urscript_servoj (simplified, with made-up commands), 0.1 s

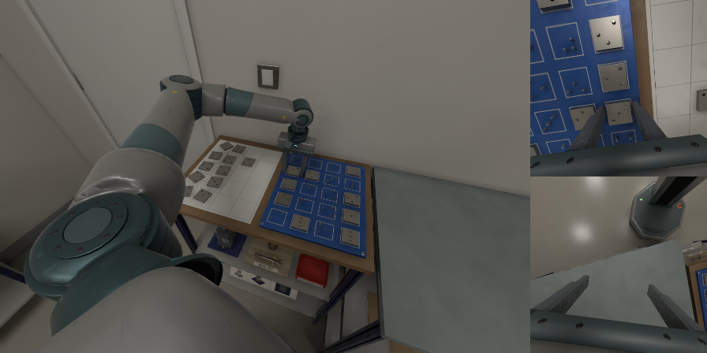R joints -30 135 29 114 123 -68 40, 519 -344 251, 0 0 -100, 0 100 0, 128. L joints 89 56 -101 98 -96 77 -112, 620 386 26, 6 3 -100, -41 91 0, 58. Torso joints 730. Base. Head 44 44. Camera 114 57 579, 51 49 -70, 69 -72 0
right: servoj([-0.5322, 2.3593, 0.5114, 1.9830, 2.1434, -1.1816, 0.7054])
right: rq_move(0)
left: servoj([1.5595, 0.9769, -1.7703, 1.7160, -1.6769, 1.3411, -1.9555])
left: rq_move(139)
set_torso([0.730])
set_base([0.000, 0.000, 0.0000])
set_head([0.7627, 0.7745])

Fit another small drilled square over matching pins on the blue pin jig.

left: servoj([1.5660, 0.9777, -1.7677, 1.7164, -1.6719, 1.3485, -1.9573])
